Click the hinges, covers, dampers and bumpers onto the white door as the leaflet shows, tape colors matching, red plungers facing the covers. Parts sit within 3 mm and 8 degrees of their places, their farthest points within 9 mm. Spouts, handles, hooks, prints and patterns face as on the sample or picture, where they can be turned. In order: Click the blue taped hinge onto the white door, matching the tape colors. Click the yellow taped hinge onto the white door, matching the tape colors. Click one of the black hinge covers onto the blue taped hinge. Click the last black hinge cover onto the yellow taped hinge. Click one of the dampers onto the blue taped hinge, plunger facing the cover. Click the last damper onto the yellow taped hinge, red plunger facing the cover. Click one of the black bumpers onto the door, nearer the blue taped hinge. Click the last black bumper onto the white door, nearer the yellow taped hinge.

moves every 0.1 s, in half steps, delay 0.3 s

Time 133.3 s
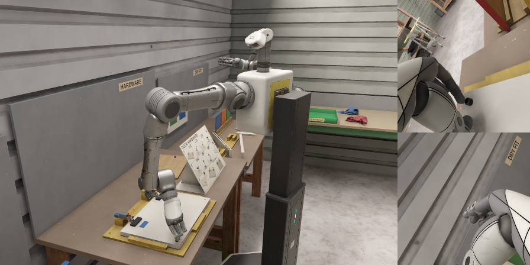C518 R541547786403489477477505597104t509490633i525612635m507613635r489613631e661605758 L480692514528596499484506598010t516469623i518432621m507453580r489456571e469563523

L498514502i498493507
L500504502
L500498500i498492507
L502496498i498493505
L502486498
L500472500500498502500i499494502
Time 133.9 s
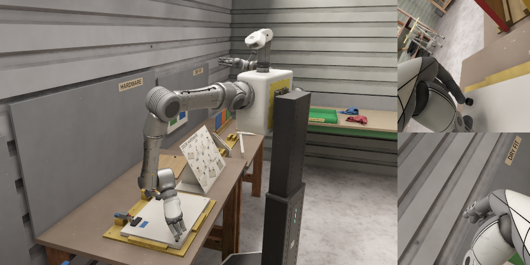C518 R540547785403489477477504597104t509490633i525612635m507613635r489613631e661605758 L479691514528596500484505599011t516469623i518430625m507453580r489456571e469561523

L488462517497494510500i501502497
L473462543492486517500i501505496
L464468568489478521500i501505496
L461474588489474523500
L466478601493472523500
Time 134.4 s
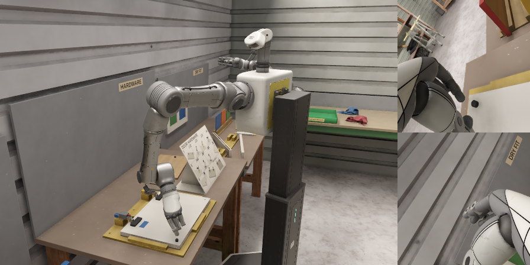C518 R540547785403489477477504597104t509490633i525612635m507613635r489613631e661605758 L476684518522598499479506598013t516469623i517427626m507453580r489456571e471555522

L473482606495472524500
L479486606497472522500
L479488606500472520500
L481490608502470520500
L483492609506470519500
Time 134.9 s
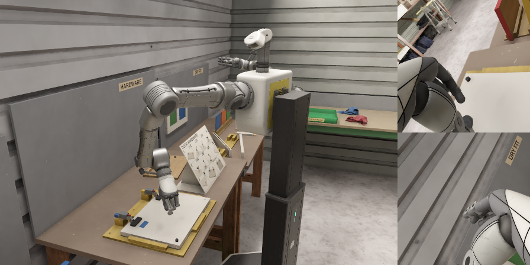C518 R540547785403489477477504597104t509490633i525612635m507613635r489613631e661605758 L467678543502600495455505589012t516469623i518429624m507453580r489456571e466559526

L485494607508472517500e467526536
L485494607510472513500e467524540
L485494607511472511500
L487494607513472512500
L487494607515472510500
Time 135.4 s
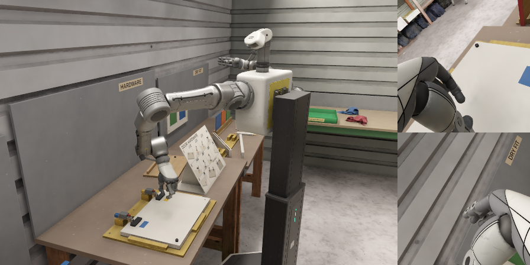C518 R540547785403489477477504597104t509490633i525612635m507613635r489613631e662605758 L461676571488599498433493574012t516469623i518429624m507453580r489456571e457566535

L489496605515472506500
L489498605516474504500
L489498607518474502500
L489498607518472500500
L489498605516472500500
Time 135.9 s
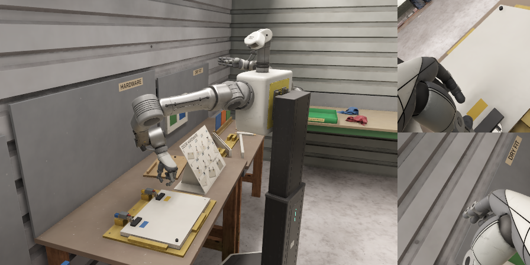C518 R540547785403489477477504597104t509490633i525612635m507613635r489613631e662605758 L457675600480598505418481554012t516469623i518429624m507453580r489456571e451574546

L491500606516474498500
L493500608517474496500
L493500606515474494500
L493500608515472494500
L493502608515472494500e487530561
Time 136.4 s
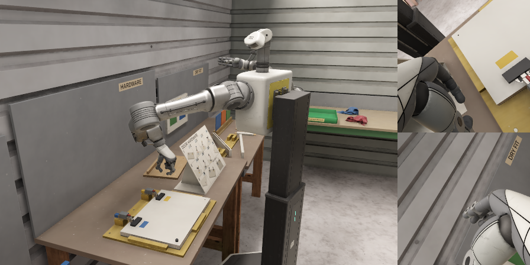C518 R540547785403489477477504597104t509490633i525612635m507613635r489613631e662605758 L455675629479597513407476529012t516469623i518429624m507453580r489456571e446583558

L493502608515474494500e488530565
L493502606513474493500e492534566
L495502606511474493500e496538568
L497504606511472493500
L497506606511472493500
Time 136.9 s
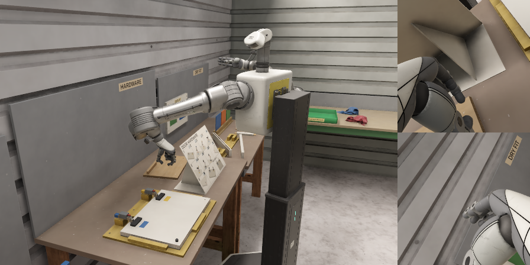C518 R540547785403489477477504597104t509490633i525612635m507613635r489613631e662605758 L453676657482597519402481503012t516469623i518429624m507453580r489456571e442592574

L497506608511472493500
L499508609509474493500
L501508607509474493500
L503510607509472493500
L505512605509472495500
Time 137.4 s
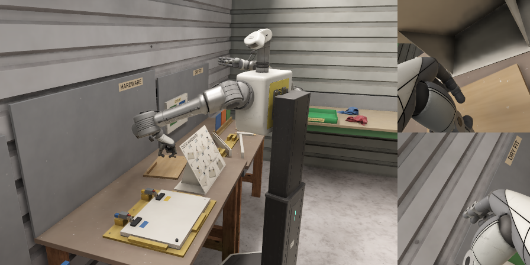C518 R540547785403489477477504597104t509490633i525612635m507613635r489613631e662605758 L452677686485597521403489478012t516469623i518429624m507453580r489456571e443601593

L507512606508472497500
L512514604508472499500
L518520603508472499500
L525524594508474499500
L529528578508476501500
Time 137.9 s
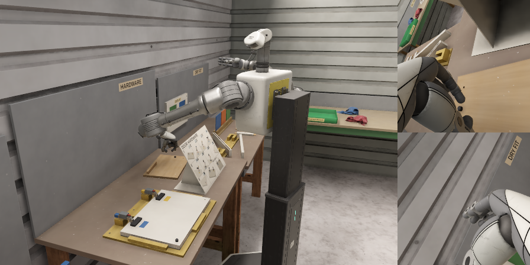C518 R540547785403489477477504597104t509490633i525612635m507613635r489613631e662605758 L454680715485596523411497454012t516469623i518429624m507453580r489456571e448608614

L528530552506482503500
L519532524504490502500
L507526505
L500514496502498500500
hold
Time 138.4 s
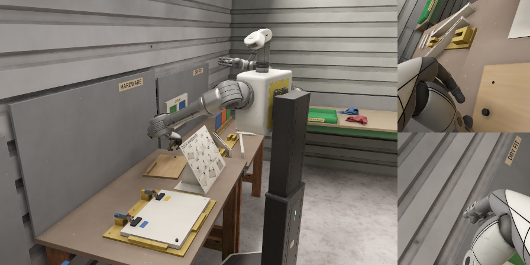C518 R540547785403489477477504597104t509490633i525612635m507613635r489613631e662605758 L460687733481595523421500438012t516469623i518429624m507453580r489456571e455614627

hold
hold
hold
hold
L501498494
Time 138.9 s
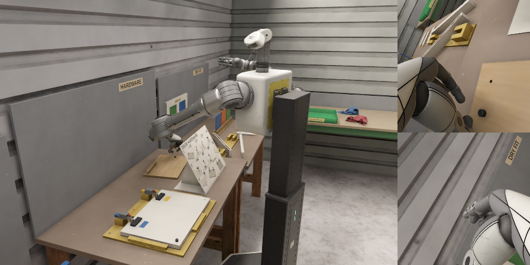C518 R540547785403489477477504597104t509490633i525612635m507613635r489613631e662605758 L460689733481595524422500438012t516469623i518429624m507453580r489456571e456615627

hold
hold
hold
L500510496
L500524496
L500534496
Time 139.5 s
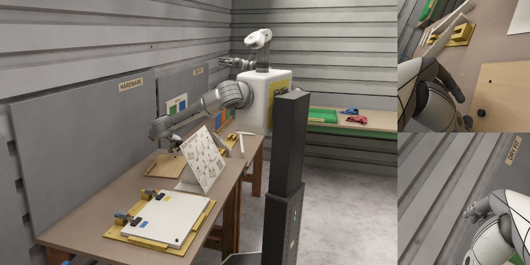C518 R540547785403489477477504597104t509490633i525612635m507613635r489613631e662605758 L460689733481595524422500438012t516469623i518429624m507453580r489456571e456615627

L500532498
L500524498
L502516496
L500506496
hold
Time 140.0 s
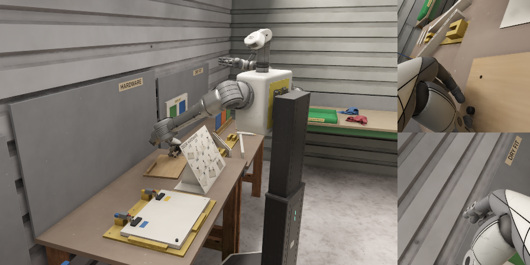C518 R540547785403489477477504597104t509490633i525612635m507613635r489613631e662605758 L460697733481595524422500438012t516469623i518429624m507453580r489456571e460619629

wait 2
Lt501496500i501503500
Lt501495500i501505500
Lt501494500
Lt501495500i500505500
Li500504501
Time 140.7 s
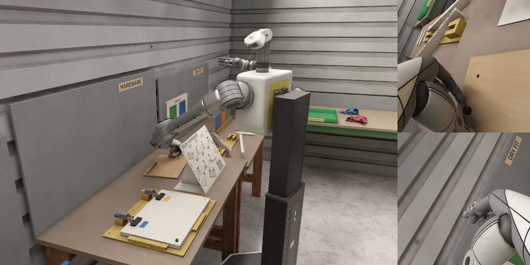C518 R540547785403489477477504597104t509490633i525612635m507613635r489613631e662605758 L460698733481595524422500438009t517467623i518430623m507453580r489456571e460620629

Lt500500499i500504501
Lt500497499i500501499m500500499r500500499
Lm500500497r500500497
Lt500496500i500501499m500500496
Li500502500r500500497
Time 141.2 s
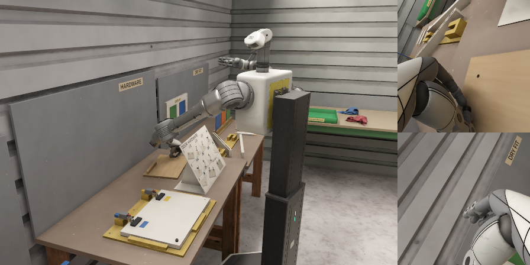C518 R540547785403489477477504597104t509490633i525612635m507613635r489613631e662605758 L460698733481595524422500438002t518462622i519436624m507453580r489456571e460620629

Lm500500498
Lt500498499m500500498r500499498
hold
hold
L500496496
